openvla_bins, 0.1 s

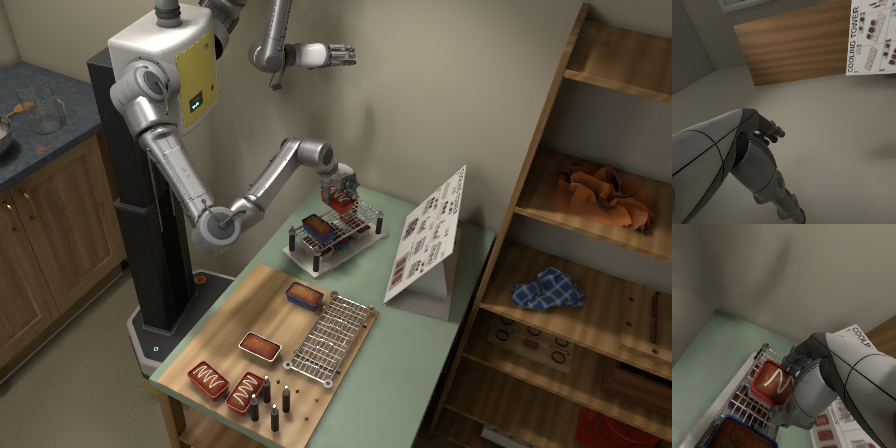R 0 -86 1674, -7 75 65, 72 -41 55, 49, tips 13 18 134, 25 83 136, 7 84 135, -11 84 132. L -6 -490 1665, 51 -20 84, -86 -5 51, 104, tips 9 10 133, 25 -112 135, 6 -113 135, -11 -113 131. Camera 1245, 7 -75 -66

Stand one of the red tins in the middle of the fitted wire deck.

129 131 132 129 128 129 85 128 128 128 128 128 128 128 128 128 128 128 128 128 128 128 128 128 128 255 128 128 128 128 128 128 128 128 128 128 128 128
